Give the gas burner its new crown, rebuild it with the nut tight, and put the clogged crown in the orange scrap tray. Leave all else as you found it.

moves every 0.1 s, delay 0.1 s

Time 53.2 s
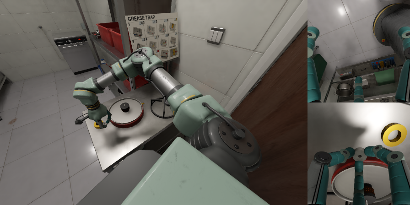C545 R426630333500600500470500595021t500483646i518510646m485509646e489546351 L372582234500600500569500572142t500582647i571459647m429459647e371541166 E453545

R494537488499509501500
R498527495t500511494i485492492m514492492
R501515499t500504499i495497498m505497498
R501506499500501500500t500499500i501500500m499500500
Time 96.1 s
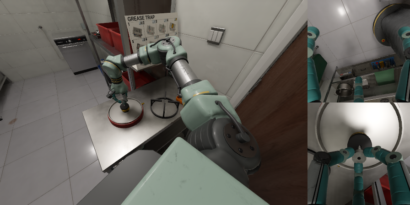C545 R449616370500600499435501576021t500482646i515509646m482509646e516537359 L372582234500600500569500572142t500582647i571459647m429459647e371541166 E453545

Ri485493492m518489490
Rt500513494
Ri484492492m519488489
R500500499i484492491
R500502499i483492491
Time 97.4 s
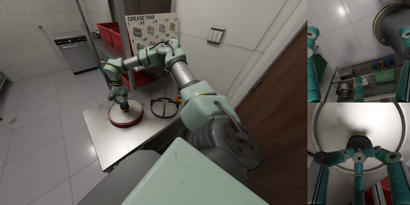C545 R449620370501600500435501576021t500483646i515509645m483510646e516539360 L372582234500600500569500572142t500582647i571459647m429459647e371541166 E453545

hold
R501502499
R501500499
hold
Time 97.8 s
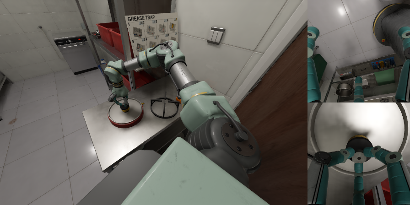C545 R449623370500600500435500576021t500483646i515509646m483510646e515541360 L372582234500600500569500572142t500582647i571459647m429459647e371541166 E453545

hold
R501500500500525501500
R500500500500550501500
R500500500500570501500
R500500500500579500500t499514493i481493490m520487488
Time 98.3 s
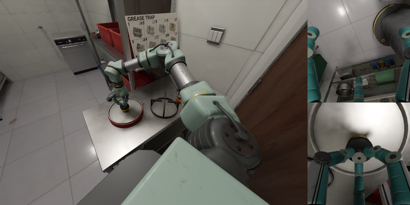C545 R449623370500600500451500587021t500483646i516508646m483510646e516541360 L372582235500600500569500572142t500582647i571459647m429459647e371541166 E453545

R500499500500582500500
R500499501500583500500
R500499501500582501500
R501499501500582501500
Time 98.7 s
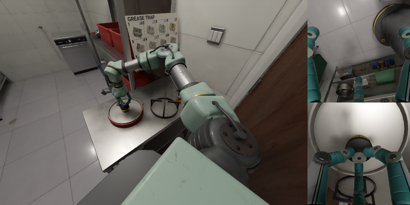C545 R449623370500600500536500593021t500483646i516509645m483510646e516543360 L372582235500600500569500572142t500582647i571459647m429459647e371541166 E453545

R501499501500582501500
R501499501500582500500
R502499501500582500500
R502499501500582500500
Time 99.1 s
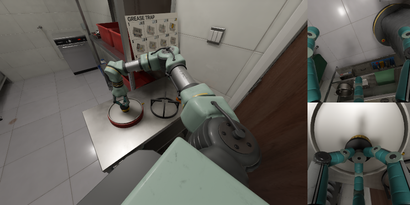C545 R448623370500600500598500520021t500483646i516509646m483510646e517547361 L372582235500600500569500572142t500582647i571459647m429459647e371541166 E453545

R502499500500582500500
R502499500500582500500
R503499500500582500500
R503499500500582500500t499514493i481494490m519487488
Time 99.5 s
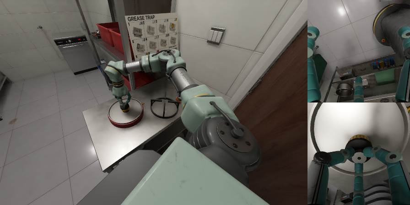C545 R449623371500600500583500444021t500483646i516509646m483510646e518549361 L372582235500600500569500572142t500582647i571459647m429459647e371541166 E453545

R503499499500582500500
R502499499500582500500
R502498498500582500500
R502498498500582500500
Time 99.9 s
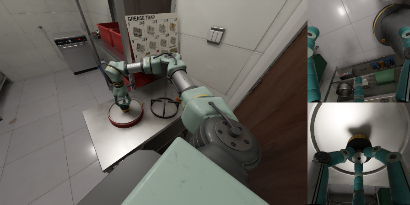C545 R449623371500600500508500400021t500483646i515509645m483510646e519552361 L372582234500600500569500572142t500582647i571459647m429459647e371541166 E453545

R502498498500582500500
R501499498500582500500t499510495i486495493m515490491
R501498498500582500500t500504499i495498498m505496498
R501498498500574500500t500499500i501500500m499500500
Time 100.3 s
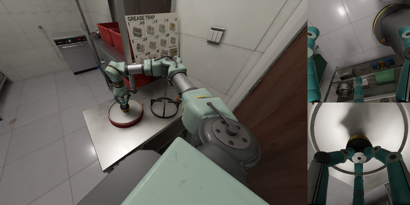C545 R450623370500600500427500431021t500483646i515509646m483510646e520556361 L372582234500600500569500572142t500582647i571459647m429459647e371541166 E453545

R500498499500532500500t500498500i502501500m498501500
R499499500500484500500t500497500i502502500m497501500
R499499501500446500500t500496500i503503500m497501500
R500499500500428500500t500493500i505503500m496502500
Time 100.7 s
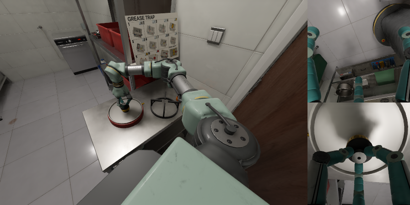C545 R449623370500600500406500465027t500480646i518511646m480511646e519558361 L372582234500600500569500572142t500582647i571459647m429459647e371541166 E453545

R501499500500421500500t500493500
R501498499500419500500t500496500
R501499499500418500500
R501498499500418500500
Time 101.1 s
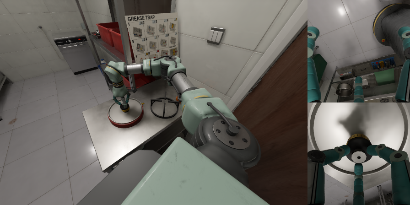C545 R449623370500600500454500411037t500473646i522513646m477513646e519555361 L372582234500600500569500572142t500582647i571459647m429459647e371541166 E453545

R501499500500418500500
R501498500500419500500
R501499500500419500500
R501499500500418500500
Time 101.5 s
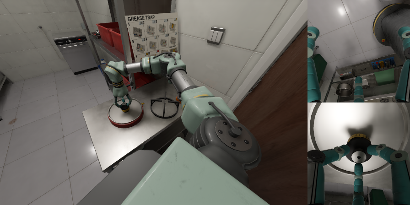C545 R449623370500600500551500414038t500473646i523513646m476513646e518550361 L372582234500600500569500572142t500582647i571459647m429459647e371541166 E453545

R501499499500418500500
R501498499500418500500
R501498499500418500500
R501499499500418500500
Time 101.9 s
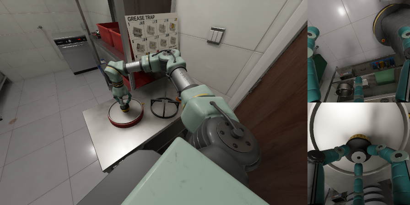C545 R449623370500600500597500475038t500473646i523513646m476513646e518548361 L372582234500600500569500572142t500582647i571459647m429459647e371541166 E453545

R501499499500418500500
R501499499500418500500
R502499500500418500500
R501498500500418500500
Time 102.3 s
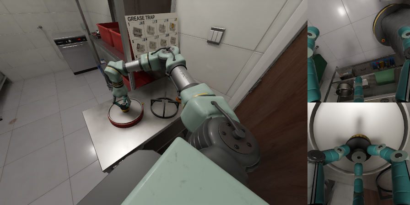C545 R449623370500600500580500561038t500473646i523513646m476513646e517545361 L372582234500600500569500572142t500582647i571459647m429459647e371541166 E453545

R501498500500418500500
R501499500500418500500t500503500i498499500m503499500
R501499499500419500500t500504500i497498500m504498500
R501499499500423500500
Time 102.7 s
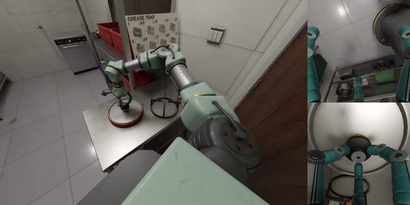C545 R449623370500600500502500600037t500474646i523513646m477513646e516543360 L372582234500600500569500572142t500582647i571459647m429459647e371541166 E453545

R501499499500443500500t500504500i497498500m504498500
R501498499500467500500t500504500i497498500m504498500
Rt500504500i497498500m504498500
Rt500504500i497498500m504498500
